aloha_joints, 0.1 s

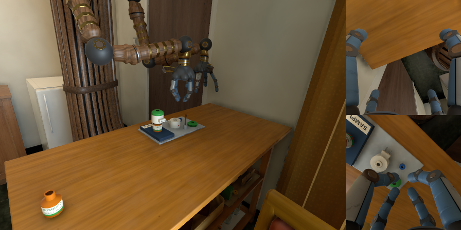R joints 31 37 -82 98 37 -101 -4, 582 -10 151, 0 0 -100, 48 88 0, 33, tips 0 -27 179, 27 0 178, 0 26 178, -26 0 178. L joints -2 11 11 103 -2 -113 81, 599 306 156, 0 0 -100, 0 -100 0, 195, tips 0 110 179, 110 0 179, 0 -110 179, -110 0 179. Torso joints 567. Base. Camera 953 -932 427, -39 85 -36, 90 43 4
[-0.038, 0.190, 0.188, 1.796, -0.039, -1.981, 1.408, 1.00, 0.000, 0.110, 0.179, 0.110, 0.000, 0.179, 0.000, -0.110, 0.179, -0.110, 0.000, 0.179, 0.532, 0.638, -1.427, 1.703, 0.640, -1.762, -0.064, 0.17, 0.000, -0.027, 0.179, 0.027, 0.000, 0.178, 0.000, 0.026, 0.178, -0.026, 0.000, 0.178, 0.567, 0.000, 0.000, 0.000]

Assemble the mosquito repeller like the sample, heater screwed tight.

[-0.038, 0.190, 0.188, 1.795, -0.039, -1.980, 1.408, 1.00, 0.000, 0.110, 0.179, 0.110, 0.000, 0.179, 0.000, -0.110, 0.179, -0.110, 0.000, 0.179, 0.544, 0.602, -1.452, 1.627, 0.597, -1.682, -0.096, 0.17, 0.000, -0.027, 0.179, 0.027, 0.000, 0.179, 0.000, 0.027, 0.179, -0.027, 0.000, 0.179, 0.567, 0.000, 0.000, 0.000]
